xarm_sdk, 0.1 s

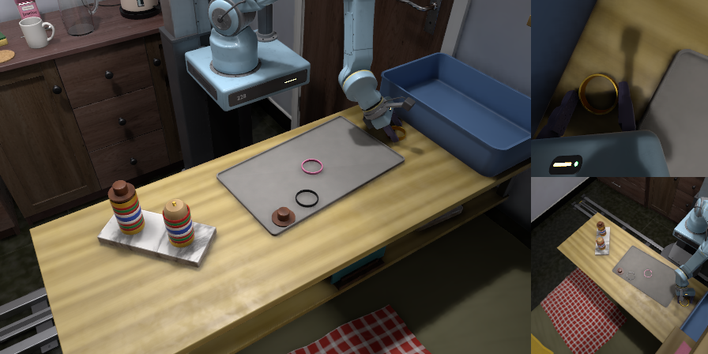R 580 216 16, 48 41 -78, 64 -77 0, 62. Base. Camera 1245 -585 775, -64 37 -68, 51 86 -2
arm.set_servo_cartesian([579.8, 215.9, 15.9, -179.9, -38.9, 40.0])
arm.set_gripper_position(735)
base.move(0.0, 0.0, 0.0)

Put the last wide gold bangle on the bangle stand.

arm.set_servo_cartesian([579.5, 215.8, 15.8, -179.9, -39.0, 40.0])
arm.set_gripper_position(617)
base.move(0.0, -0.2, 0.0)
